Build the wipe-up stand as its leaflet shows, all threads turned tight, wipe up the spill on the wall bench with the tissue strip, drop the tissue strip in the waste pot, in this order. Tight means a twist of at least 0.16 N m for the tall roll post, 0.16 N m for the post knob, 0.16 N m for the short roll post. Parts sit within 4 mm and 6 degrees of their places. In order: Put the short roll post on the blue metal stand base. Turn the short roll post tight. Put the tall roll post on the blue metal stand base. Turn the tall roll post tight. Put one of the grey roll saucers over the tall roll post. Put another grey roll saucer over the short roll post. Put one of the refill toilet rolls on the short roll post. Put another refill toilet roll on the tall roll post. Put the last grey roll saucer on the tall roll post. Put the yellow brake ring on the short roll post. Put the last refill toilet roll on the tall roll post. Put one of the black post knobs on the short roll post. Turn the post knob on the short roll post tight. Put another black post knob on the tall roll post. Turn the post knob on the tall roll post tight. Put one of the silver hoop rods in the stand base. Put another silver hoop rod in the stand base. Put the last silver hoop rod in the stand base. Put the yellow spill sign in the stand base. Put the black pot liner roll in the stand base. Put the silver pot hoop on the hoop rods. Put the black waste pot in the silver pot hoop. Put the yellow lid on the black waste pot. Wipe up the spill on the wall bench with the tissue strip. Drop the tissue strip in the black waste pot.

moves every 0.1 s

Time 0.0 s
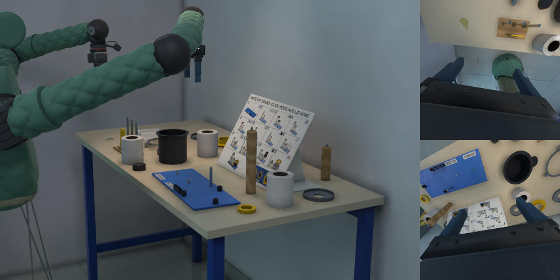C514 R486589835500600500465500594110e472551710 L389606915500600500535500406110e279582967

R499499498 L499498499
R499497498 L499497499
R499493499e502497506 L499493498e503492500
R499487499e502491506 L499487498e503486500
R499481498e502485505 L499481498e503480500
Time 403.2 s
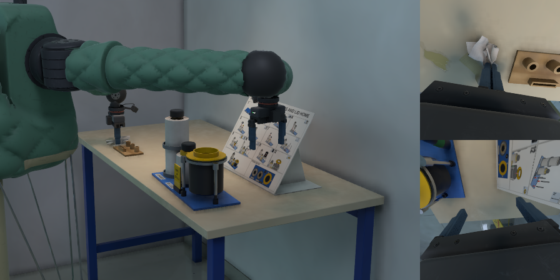C514 R548632757500600500582500558109e531554633 L403673927500600500533501406002e289564907

L477499516
L477499529
L479498537
L483498543
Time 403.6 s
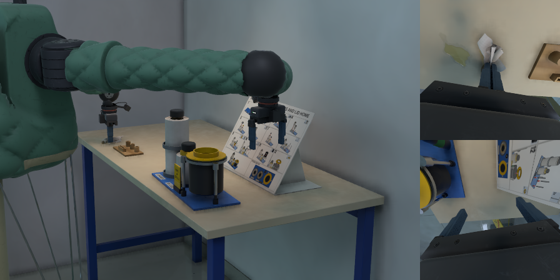C514 R548632757500600500582500558109e531554633 L393673938500600500533500406002e283564905

L489498543e512501504
L496498540e518501506
L502498533e522502507
L509498521e523504507
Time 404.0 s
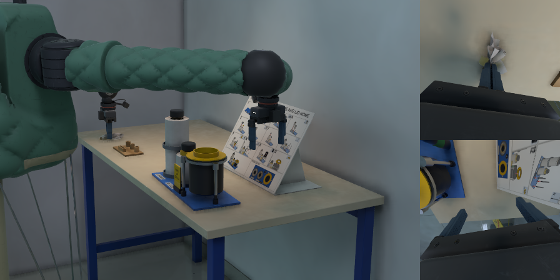C514 R548632757500600500582500558109e531554633 L391673954500600500533500406002e286564906

L515497510e524502507
L520498494
L522497482
L522499468
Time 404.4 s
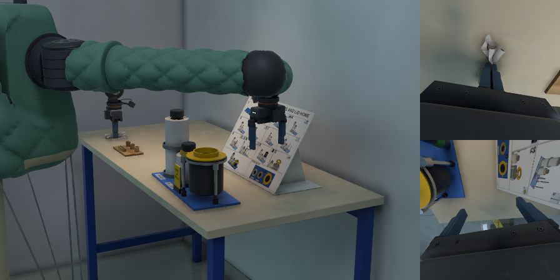C514 R548632757500600500582500558109e531554633 L398673954500600500533500406002e292564908

L521498460
L516498455e511499503
L511498455
L504498458
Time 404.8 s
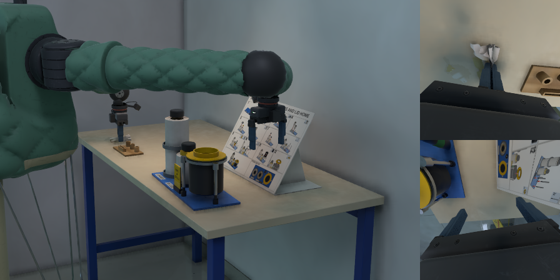C514 R548632757500600500582500558109e531554633 L406673937500600501533501406002e294564908

L497498464
L489498477
L484499489
L480499505
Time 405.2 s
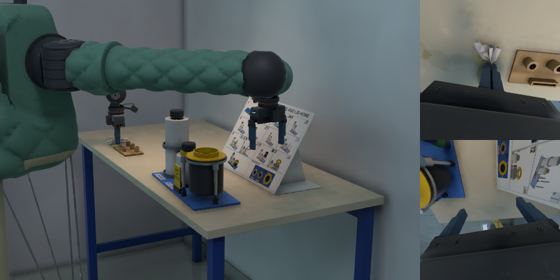C514 R548632757500600500582500558109e531554633 L402673927500600500533500406002e289564907

L478499518
L478498529
L480498536e500499500
L485498541e506498502
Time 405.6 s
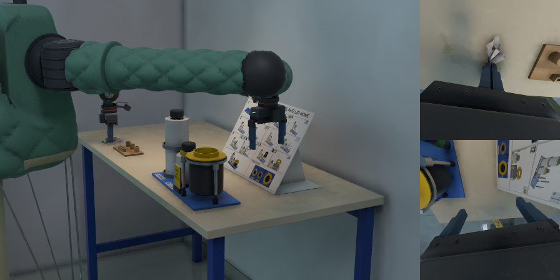C514 R548632757500600500582500558109e531554633 L394673938500600500533500406002e283564905

L491498540e512500504
L497499535
L503498528
L509498516
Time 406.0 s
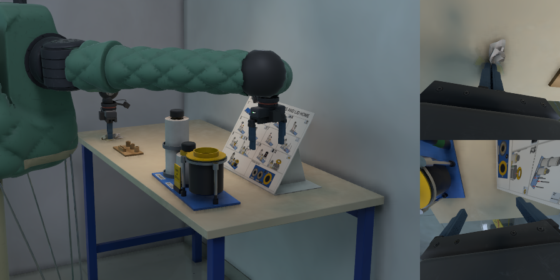C514 R548632757500600500582500558109e531554633 L392673953500600500533500406002e287564906

L513498505
L517497493
L519497482
L518498473
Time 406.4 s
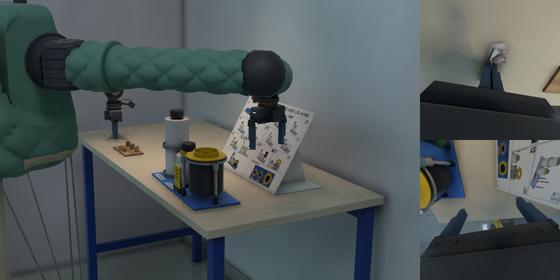C514 R548632757500600500582500558109e531554633 L398673952500600500533500406002e291564908

L516498467e512501503
L512498465e508499502
L507498466e507499502
L501498470
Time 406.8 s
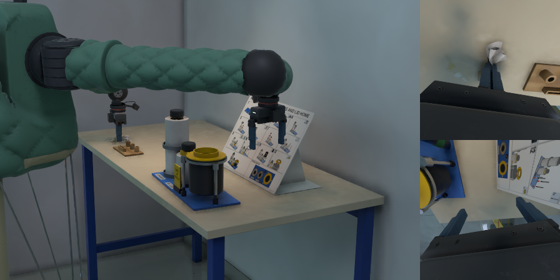C514 R548632757500600500582500558109e531554633 L404673938500600501533501406002e292564908

L497498476
L492499485
L490499494
L492499498
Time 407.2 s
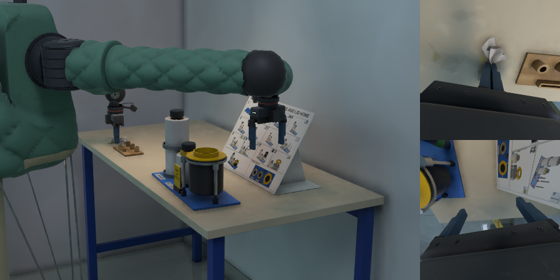C514 R548632757500600500582500558109e531554633 L401673932500600500533500406002e289564907

L497498499
hold
hold
hold
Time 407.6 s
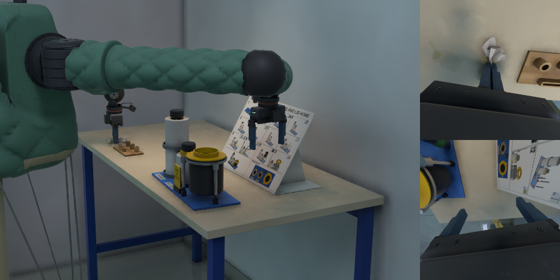C514 R549632757500600500582500558109e531554633 L401673932500600500533500406002e288564907

L499498499
L496498502
L490498506
L485499513
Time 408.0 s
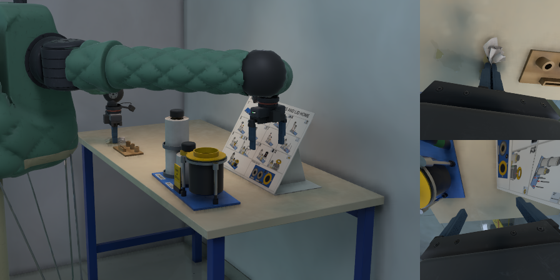C514 R548632757500600500582500558109e531554633 L399673933500600500533500406002e287564906

L483499521
L485498529
L487498534e506500502
L492498533e512500504
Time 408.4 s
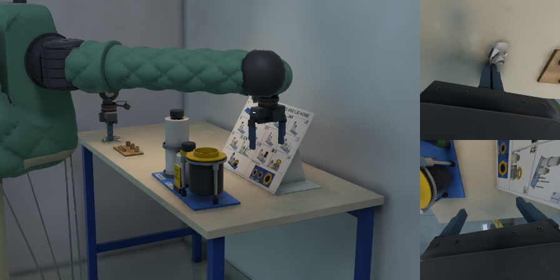C514 R548631757500600500582500558109e531554633 L393673944500600500533500406002e285564905

L498498531e516502505
L503498524e519502506
L509498516
L515497505
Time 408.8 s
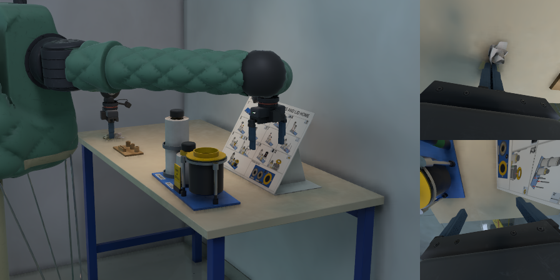C514 R548632757500600500582500558109e531554633 L394673955500600500533500406002e289564907

L519497492
L520498479
L521498467
L520498458e512500503
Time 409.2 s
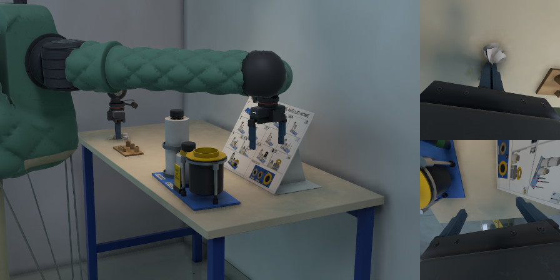C514 R548632757500600500582500558109e531554633 L402673948500600500533500406002e293564908

L515498454e511499503
L510498452
L503498457
L494499467
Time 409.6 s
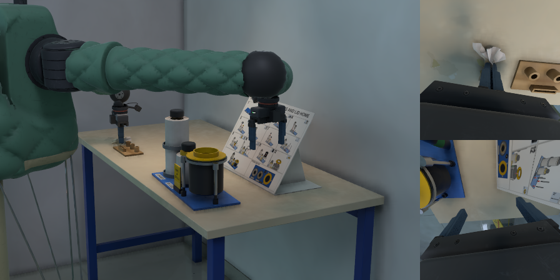C514 R548632757500600500582500558109e531555633 L407673930500600501533501406002e293564908

L486499479
L480498494
L476498511
L474499526
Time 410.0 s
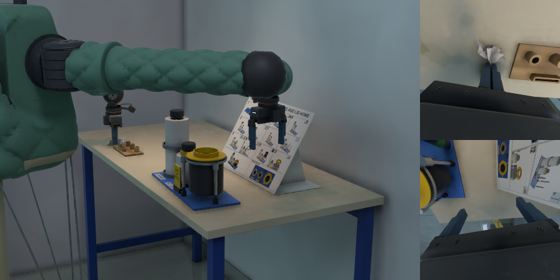C514 R548632757500600500582500558109e531555633 L399673927500600500533500406002e286564906

L474499539e494498498
L477499548e500498500
L484498551e506499502
L490498549e515503505
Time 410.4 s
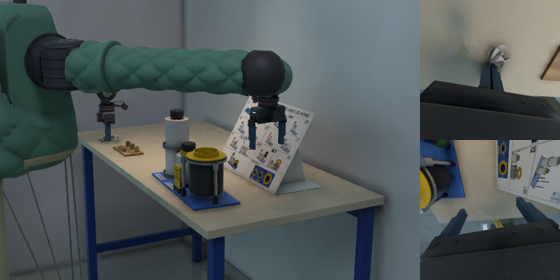C514 R548632757500600500582500558109e531554633 L390673945500600500533500406002e283563905

L498497543e521503507
L507498532e526503508
L515498518
L521497502
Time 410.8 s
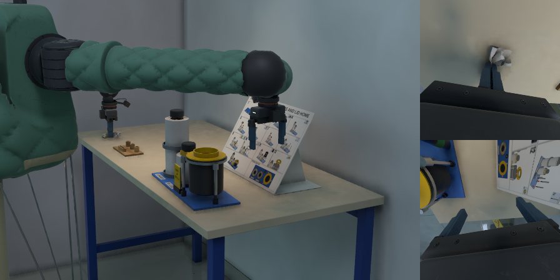C514 R548631757500600500582500558109e531554633 L392673959500600500533500406002e290564907

L524498486
L526498471
L525498459e516500504
L522498450e512499503
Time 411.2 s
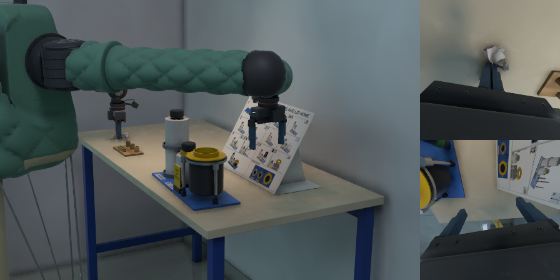C514 R548632757500600500582500558109e531554633 L402673950500600500533501406002e295564909

L517498446e508499502
L509498448
L501498454
L492498465
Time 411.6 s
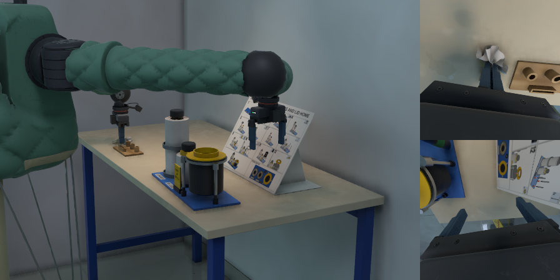C514 R548632757500600500582500558109e531554633 L407673929500600501533501406002e294564908

L485498479
L479499496
L474499512
L472499528
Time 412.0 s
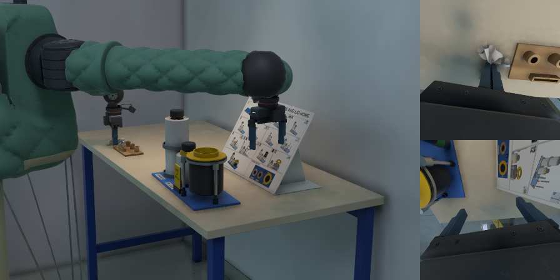C514 R548632757500600500582500558109e531554633 L399673926500600500533500406002e286564906

L473499541e491498497
L477499549e500498500
L483498553e508498503
L491498550
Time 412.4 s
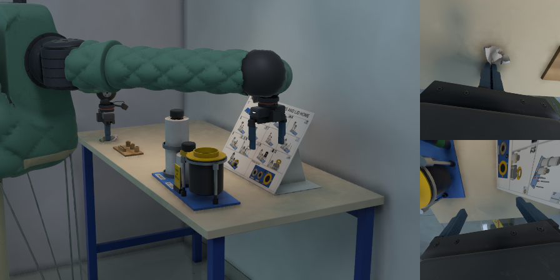C514 R548632757500600500582500558109e531554633 L390673945500600500533500406002e283563905

L499497544
L502498530
L502498514
L500497503
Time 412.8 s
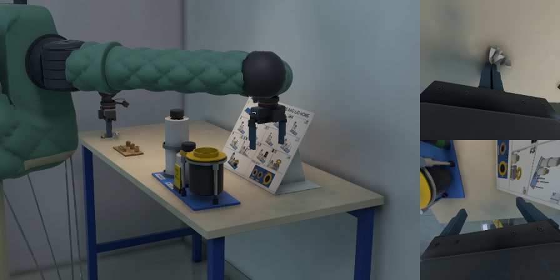C514 R549632757500600500582500558109e531555633 L390673959500600500533500406002e287564906

hold
hold
hold
hold
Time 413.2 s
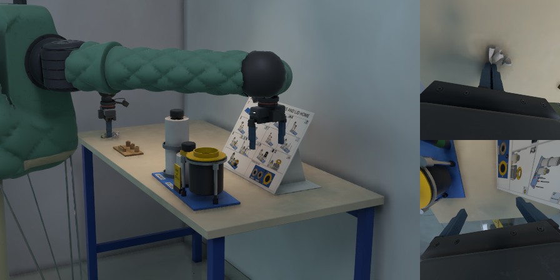C514 R548631757500600500582500558109e531555633 L390673959500600500533500406002e287563906

L501499499
hold
hold
hold
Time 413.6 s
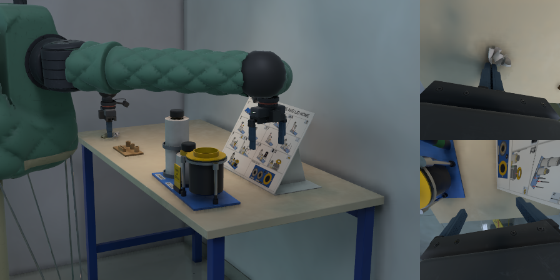C514 R548632757500600500582500558109e531555633 L390673959500600500533500406002e288564907

hold
L500486498
L502475495
L507468483
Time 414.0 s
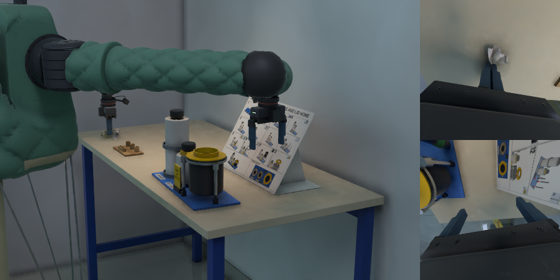C514 R548632757500600500582500558109e531555633 L390669959500600500533500406002e286563906

L512469468
L518473456e503494501
L521479452e508493503
L523484448e511494504
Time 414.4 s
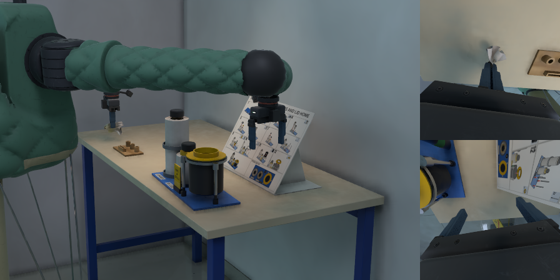C514 R548631757500600500582500558109e531554633 L397658943500600501533501406002e284559905

L522487448
L521487451
L518489456
L514491466
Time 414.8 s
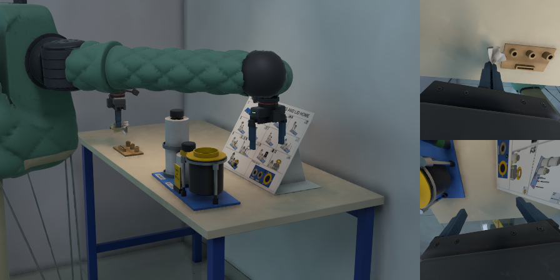C514 R549632757500600500582500558109e531554633 L406654923500600501533501406002e286559906

L511493473
L507495482
L504496488
hold
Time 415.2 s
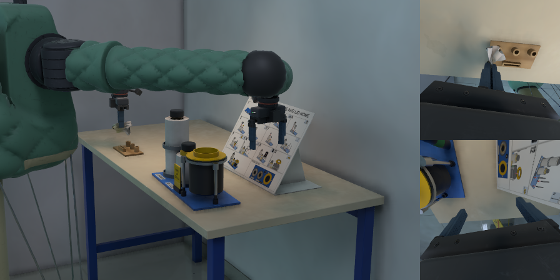C514 R549632757500600500582500558109e531554633 L409652915500600500533500406002e289559907

hold
hold
hold
hold
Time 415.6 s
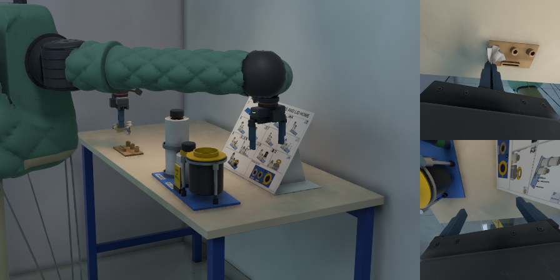C514 R548632757500600500582500558109e531554633 L410652915500600500533500406002e289559907

L499499499
hold
hold
hold
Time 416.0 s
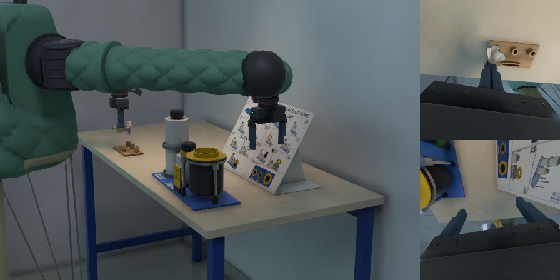C514 R548632757500600500582500558109e531554633 L410652915500600500533500406002e289559907

hold
hold
hold
hold
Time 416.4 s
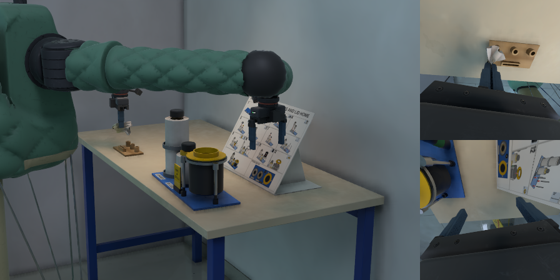C514 R548632757500600500582500558109e531554633 L410652915500600500533500406002e289559907

hold
hold
hold
hold
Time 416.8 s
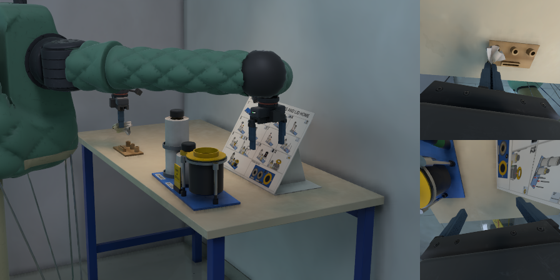C514 R548632757500600500582500558109e531554633 L410652915500600500533500406002e289559907

hold
hold
hold
hold
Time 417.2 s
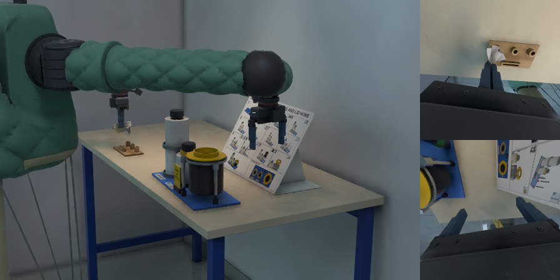C514 R548632757500600500582500558109e531554633 L410652915500600500533500406002e289559907

hold
hold
hold
hold
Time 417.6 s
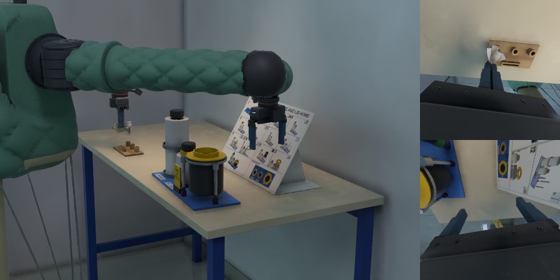C514 R548632757500600500582500558109e531554633 L410652915500600500533500406002e289559907

hold
L499487499e505494502
L499474499
L499459499
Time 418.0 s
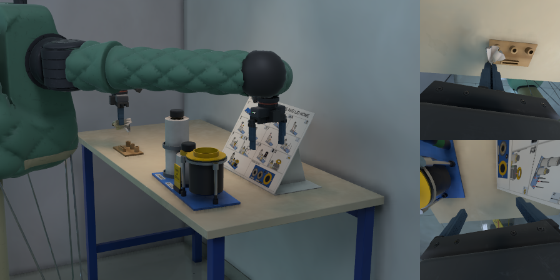C514 R548632757500600500582500558109e531554633 L409647915500600500533500406002e288557907

L500451498
L502445495
L505446490e504485501
L511448479
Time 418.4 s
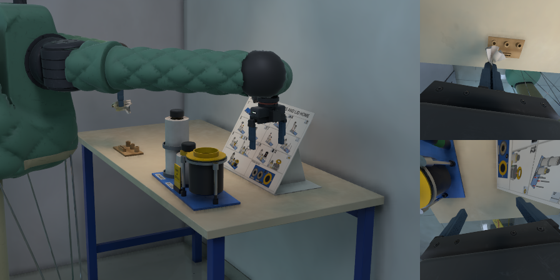C514 R548631757500600500582500558109e531555633 L410627913500600500533500406002e285552906

L516455469
L521464460
L524475455
L525483451
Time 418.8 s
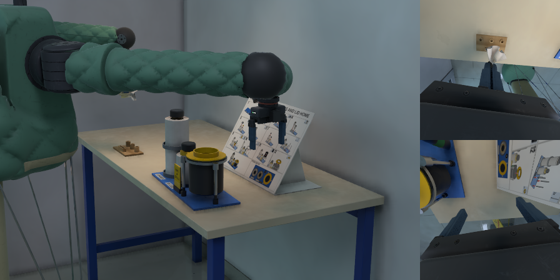C514 R549632757500600500582500558109e531555633 L419612898500600501533501406002e293548908

L526487450e541489509
L526488448e545488508
L526489449e544490508
L526490449e548492506
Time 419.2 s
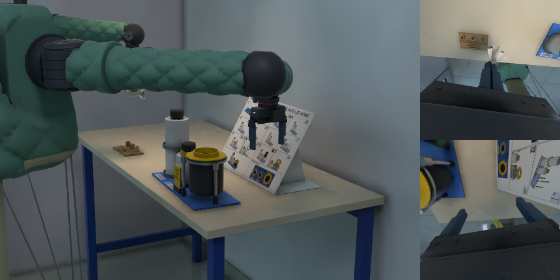C514 R548632757500600500582500558109e531554633 L430607878500600501533501406002e308543911

L526489450e551490504
L526489449e551491503
L526489450e552491501
L526489448e557490498
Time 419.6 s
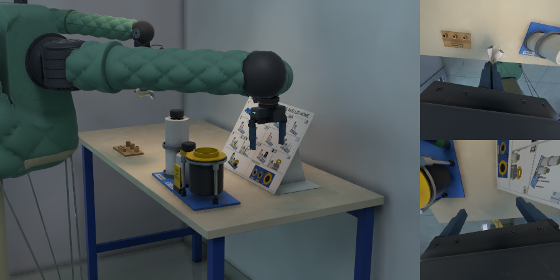C514 R549632757500600500582500558109e531554633 L441603857500600501533501406002e328539912

L526489450e557492496
L526489450e556490494
L526489450
L525489449
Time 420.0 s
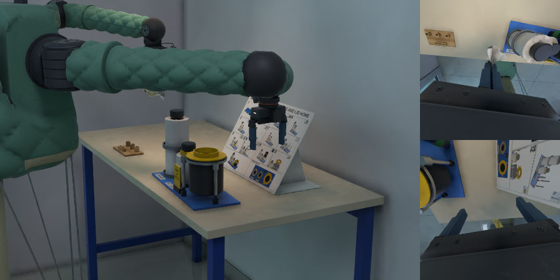C514 R549632757500600500582500558109e531554633 L453599836499600501533501406002e351533909

L525489451e556492486
L525489451e556491483
L525489451e555492481
L525489450e555492478
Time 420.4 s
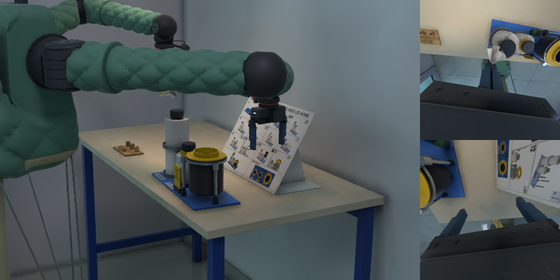C514 R549632757500600500582500558109e531554633 L464595815499600500533501406002e374529902

L525489450e555494475
L525489451e552493473
L525489450
L525489450
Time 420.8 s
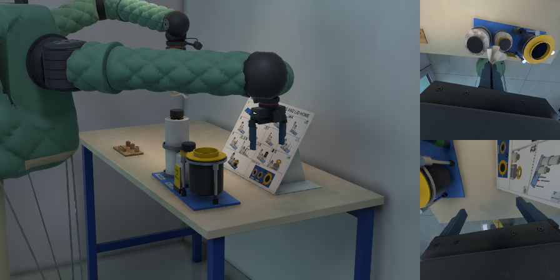C514 R549632757500600500582500558109e531554633 L475591795499600500533501406002e395524891

L525489451
L525489450e547495464
L525490451e544493462
L525491450
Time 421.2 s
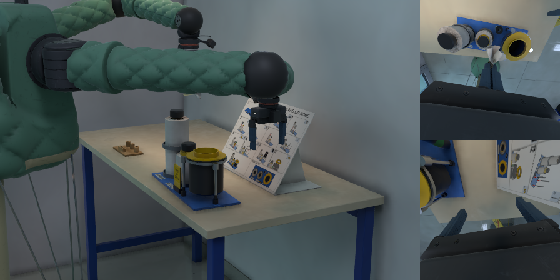C514 R549632757500600500582500558109e531554633 L487587774499600500533501406002e414520876

L525494451
L523507454
L520523461
L514539472e528524475
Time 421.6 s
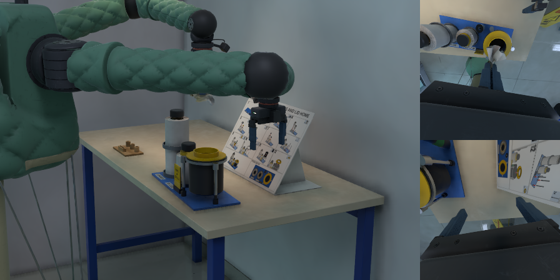C514 R549632757500600500582500558109e531554634 L497590755499600500533501406002e430522861

L508548482e521528484
L503550491e515532492
L500546496500500499500e511529495
L499536500
